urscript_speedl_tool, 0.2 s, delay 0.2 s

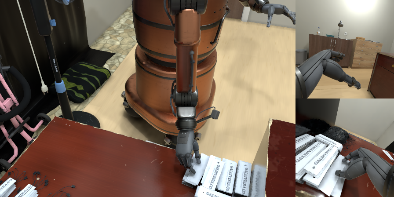R 145 725 518, 39 88 -26, -50 -3 -86, 19, tips 12 17 105, 13 60 105, 5 37 62, -9 34 56. L 543 530 1079, 1 39 -92, -94 32 12, 81, tips 13 10 103, 18 -89 104, 3 -89 105, -11 -90 102. Camera 767, 0 66 75, 100 0 0

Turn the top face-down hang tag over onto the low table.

speedl(in_tool([-0.004, 0.040, 0.014, 0.00, 0.00, 0.00]), a=5) # right
rq_move(203) # right
set_thumb([0.000, 0.000, 0.000]) # right
set_index([0.000, 0.000, 0.000]) # right
set_middle([0.000, 0.000, 0.000]) # right
set_ring([0.000, 0.000, 0.000]) # right
speedl(in_tool([0.000, 0.000, 0.000, 0.00, 0.00, 0.00]), a=5) # left
rq_move(0) # left
set_thumb([0.000, 0.000, 0.000]) # left
set_index([0.000, 0.000, 0.000]) # left
set_middle([0.000, 0.000, 0.000]) # left
set_ring([0.000, 0.000, 0.000]) # left
